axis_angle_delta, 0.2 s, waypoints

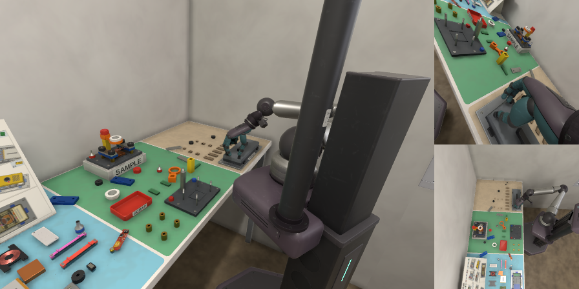R 389 -26 65, 0 -1 -100, 50 86 -1, 26, tips 15 25 125, 24 66 125, 6 67 126, -10 40 64, -21 39 59. Base. Camera -301 518 487, 77 -50 -41, -52 -85 6

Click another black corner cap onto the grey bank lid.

position: -0.1 0.0 -1.6; rotation: 0.88 -0.29 0.37 0.3; gripper: 2.4; thumb: 0.0 0.3 -0.1; index: 0.0 0.0 0.0; middle: 0.0 0.0 0.0; ring: 0.0 0.0 0.2; little: 0.0 0.0 -0.1
base: 0.0 0.0 0.0
